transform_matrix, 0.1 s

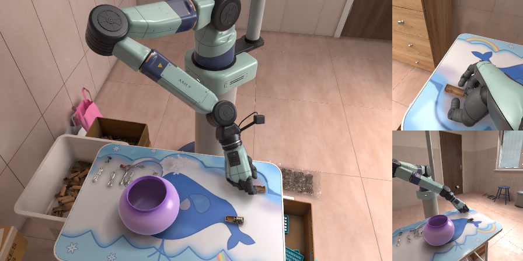R 201 438 16, -39 36 -85, 68 73 0, 14, tips 17 27 107, 17 67 107, 6 43 74, -10 41 66, -21 39 60. Camera 649 739 802, -40 -54 -74, -81 59 1
matrix: -0.619 0.684 -0.385 0.201 0.579 0.729 0.364 0.438 0.530 0.002 -0.848 0.016; gripper: 0.014; thumb: 0.017 0.027 0.107; index: 0.017 0.067 0.107; middle: 0.006 0.043 0.074; ring: -0.010 0.041 0.066; little: -0.021 0.039 0.060

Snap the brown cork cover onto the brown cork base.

matrix: -0.618 0.685 -0.385 0.203 0.580 0.729 0.364 0.441 0.530 0.002 -0.848 0.012; gripper: 0.013; thumb: 0.017 0.026 0.107; index: 0.017 0.067 0.108; middle: 0.006 0.044 0.074
